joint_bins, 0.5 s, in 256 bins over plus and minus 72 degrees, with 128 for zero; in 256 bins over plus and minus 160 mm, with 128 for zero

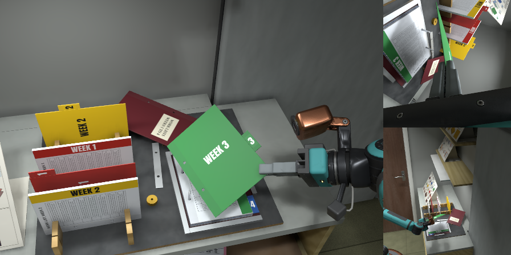R joints 68 -12 123 68 79 -45, 424 -347 987, 86 30 -41, 20 55 81, 0. Base. Camera 294 137 1572, 38 -59 -71, -81 -58 5

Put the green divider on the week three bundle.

127 129 143 159 123 138 0 128 128 128
